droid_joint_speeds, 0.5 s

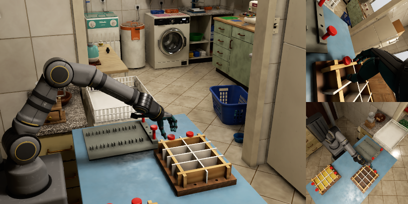R joints -17 27 -15 98 62 20 -86, 603 88 120, 24 -11 -97, 80 59 13, 45, tips 12 11 104, 20 68 105, 6 68 105. Torso joints 577. Base. Camera 190 -1015 752, 28 88 -39, 95 -31 -2

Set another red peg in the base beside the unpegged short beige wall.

[-1.11, 0.33, -0.96, -0.19, -0.60, 0.14, 1.84, 0.44, 0.000, 0.000, 0.000, 0.000, 0.000, 0.000, 0.000, 0.000, 0.000, 0.000, 0.000, 0.000, 0.000]
